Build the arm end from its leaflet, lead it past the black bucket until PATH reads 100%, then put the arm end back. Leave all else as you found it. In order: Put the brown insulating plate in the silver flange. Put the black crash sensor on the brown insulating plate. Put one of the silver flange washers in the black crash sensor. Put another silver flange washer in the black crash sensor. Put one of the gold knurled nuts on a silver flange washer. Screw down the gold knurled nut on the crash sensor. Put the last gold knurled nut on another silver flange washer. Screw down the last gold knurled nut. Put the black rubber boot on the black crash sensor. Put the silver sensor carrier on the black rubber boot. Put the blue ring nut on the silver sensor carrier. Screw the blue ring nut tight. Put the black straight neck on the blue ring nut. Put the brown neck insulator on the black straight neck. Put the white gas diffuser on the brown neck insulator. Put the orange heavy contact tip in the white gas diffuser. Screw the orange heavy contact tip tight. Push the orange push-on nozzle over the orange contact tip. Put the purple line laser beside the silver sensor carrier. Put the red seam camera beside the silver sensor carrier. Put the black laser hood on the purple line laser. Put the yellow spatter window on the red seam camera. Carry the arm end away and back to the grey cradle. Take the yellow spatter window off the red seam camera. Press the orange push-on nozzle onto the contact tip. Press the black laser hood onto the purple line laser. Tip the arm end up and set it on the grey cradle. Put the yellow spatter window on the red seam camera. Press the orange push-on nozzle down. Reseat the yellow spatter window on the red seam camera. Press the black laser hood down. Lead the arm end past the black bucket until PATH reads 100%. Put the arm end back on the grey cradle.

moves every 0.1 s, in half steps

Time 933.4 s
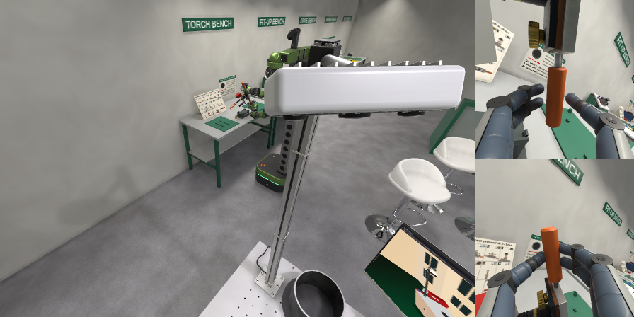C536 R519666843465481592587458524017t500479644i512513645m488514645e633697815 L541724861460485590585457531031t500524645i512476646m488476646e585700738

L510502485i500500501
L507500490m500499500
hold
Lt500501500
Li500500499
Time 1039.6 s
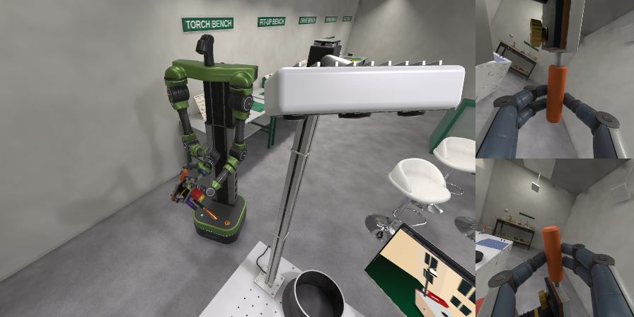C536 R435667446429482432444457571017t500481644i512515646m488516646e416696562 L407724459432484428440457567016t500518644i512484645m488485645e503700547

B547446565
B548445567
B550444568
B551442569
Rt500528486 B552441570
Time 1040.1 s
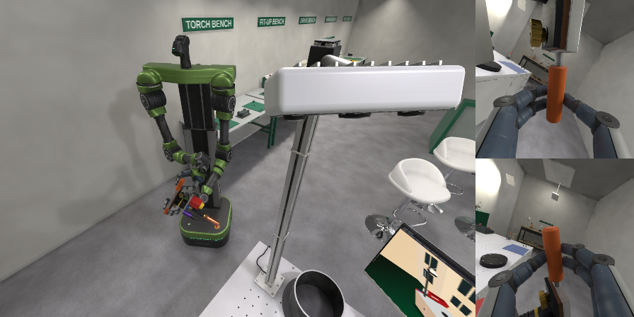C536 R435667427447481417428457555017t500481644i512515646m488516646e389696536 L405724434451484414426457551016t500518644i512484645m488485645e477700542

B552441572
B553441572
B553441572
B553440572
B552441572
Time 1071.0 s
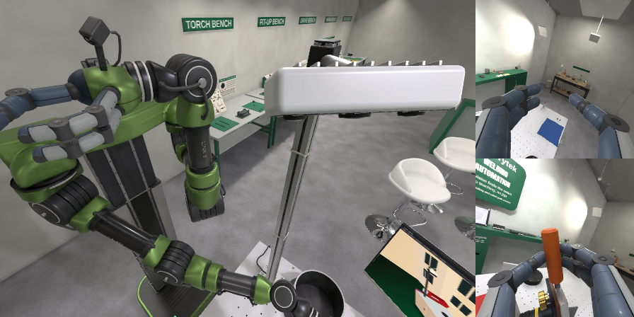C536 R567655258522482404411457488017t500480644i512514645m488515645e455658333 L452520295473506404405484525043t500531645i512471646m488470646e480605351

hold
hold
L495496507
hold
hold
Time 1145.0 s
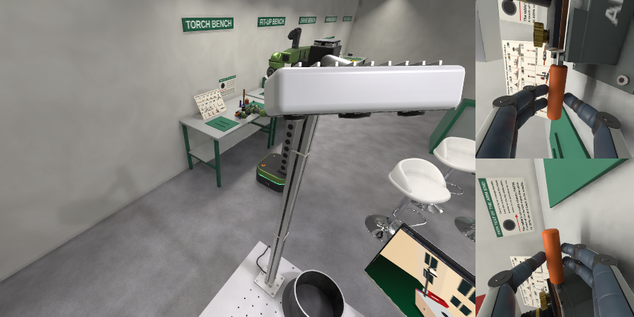C536 R541754886428527564518596481022t500479645i512518646m488518646e646699827 L500753835425522563517597486022t500521646i512482646m488482646e589700736

Rt500497500i500504500m500504500 Lt500503500i500496500m500496500
Rt500493500i500508500m500507500 Lt500507499i500492500m500492500
Rt500493501i500507501m500507501 Lt500506500
Rt500495501i500506501 Lt500504500i500494501m500494501
Rt500499501
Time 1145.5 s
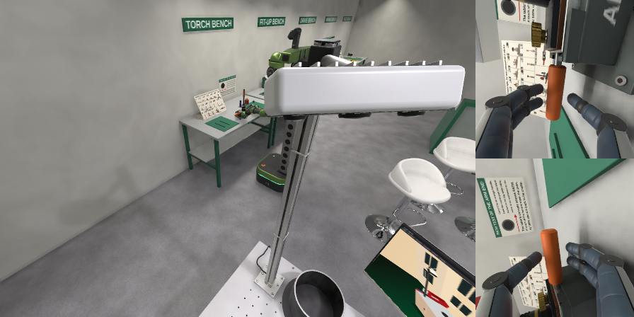C536 R541754886428527564519596480038t500471646i512526647m488526646e646699827 L500753835425523563517597486037t500528645i512474647m488474647e589700737

hold
Rt500501500m500501500 L501498498
R503498499 L501496498
hold
R505496496 L505496496
R517492485 L517492485
R532484471 L534488472
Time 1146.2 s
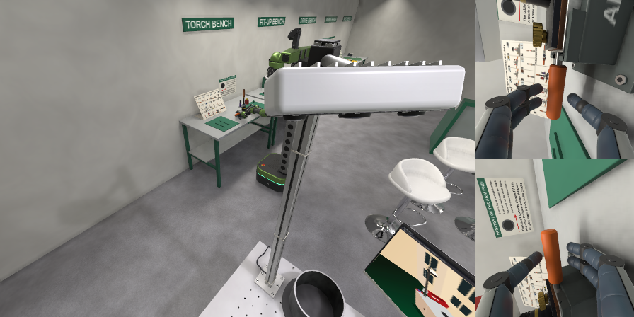C536 R542754886429527564519596480037t500472646i512526647m488527647e647699826 L500753835425523563517597486037t500528645i512473647m488473647e589700736

R554472454 L555478453
R573460444 L569464436
R585444447 L568448423
R590430455 L561432418
R589420467 L550422420
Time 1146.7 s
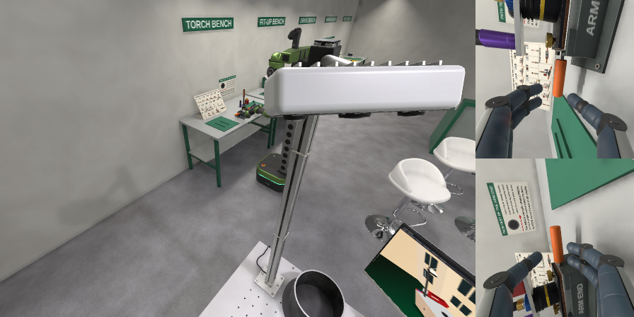C536 R555747877429528564519596480037t500472646i512526647m488527647e667699821 L511746823425523563518597485037t500528645i512473647m488473647e599698722

R584418473 L541420424
R572428480 L534428433
R559440485 L526440445
R538460490 L518460464
R521476495
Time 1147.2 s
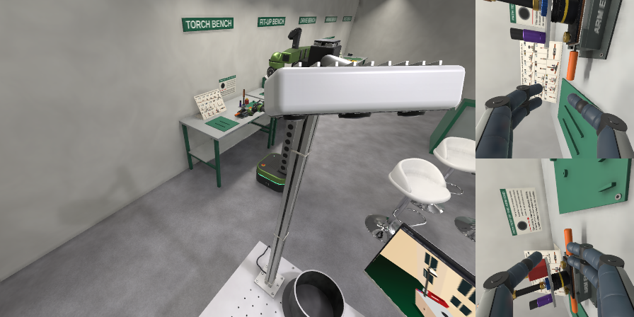C536 R568734873429528564519596480037t500472646i512526647m488527647e685695817 L518733811426523563518597485037t500528645i512473647m488473647e608694711

L503490492
R503496499
L500498500
hold
hold
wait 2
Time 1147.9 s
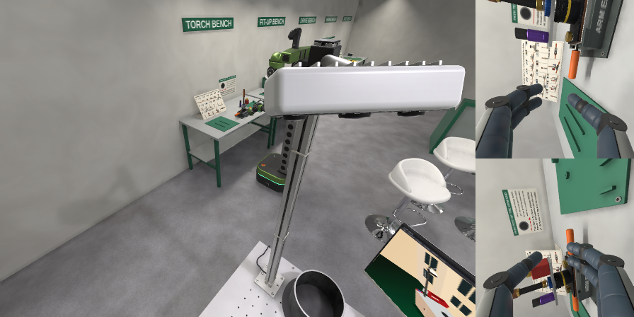C536 R569733873428527564519596480037t500472646i512526647m488527647e687695816 L518732810425523563517597486037t500528645i512473647m488473647e609693710

R497502501 L498500499
hold
hold
hold
hold
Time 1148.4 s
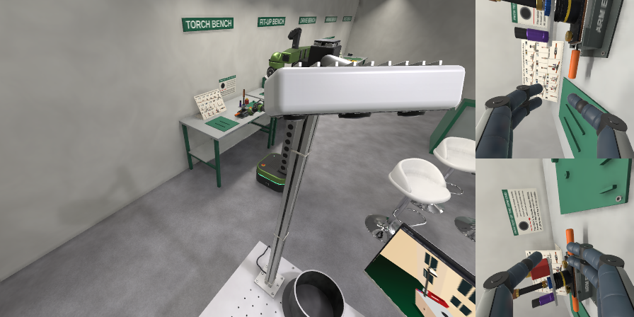C536 R568733873428527564519596480037t500472646i512526647m488527647e686695816 L518732810425523563517597486037t500528645i512473647m488473647e609693710

hold
hold
hold
hold
hold
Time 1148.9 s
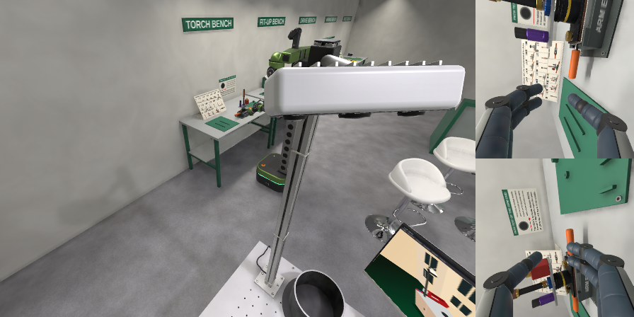C536 R568733873428527564519596480037t500472646i512526647m488527647e686695816 L518732810425523563517597486037t500528645i512473647m488473647e609693710

done
